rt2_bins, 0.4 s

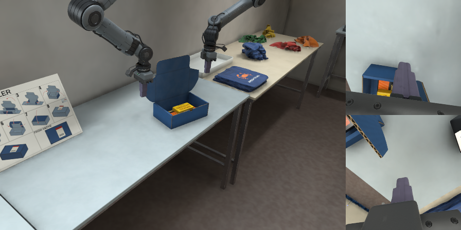R 143 -225 186, 0 0 -100, 96 -29 1, 0. L 100 247 180, 0 0 -100, 100 -2 0, 0. Base. Camera -965 953 818, 66 -56 -51, -62 -78 5

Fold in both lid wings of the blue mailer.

0 126 152 124 128 128 178 255 160 123 128 128 128 128 255 128 128 128
